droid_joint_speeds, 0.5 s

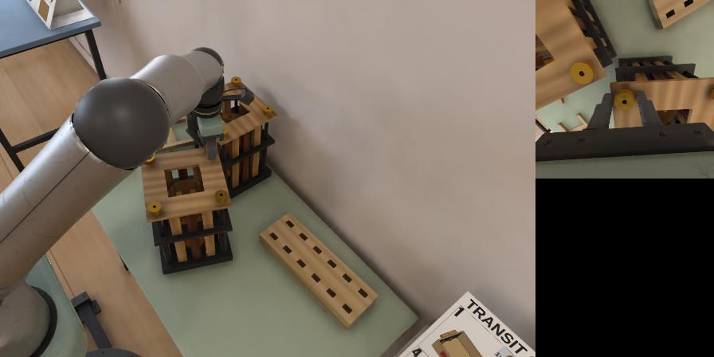R joints 25 44 57 100 -43 59 -111, 545 133 276, 0 0 -100, -36 -93 0, 36. Torso joints 592. Base. Camera 214 -436 985, 42 46 -78, 78 -62 6

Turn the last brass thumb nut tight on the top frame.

[-0.02, -0.02, -0.03, 0.00, 0.03, -0.02, 0.23, 0.84, 0.000, 0.000, 0.000, 0.000]
